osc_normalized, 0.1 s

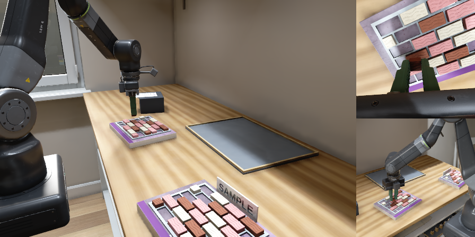R 442 238 76, 1 0 -100, -24 -97 0, 17. Base. Camera 191 -702 370, 40 86 -32, 90 -43 -2

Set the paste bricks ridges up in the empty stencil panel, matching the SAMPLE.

[-0.072, 0.042, -0.021, 0.004, -0.005, 0.116, 0.99, 0.000, 0.000, 0.000]
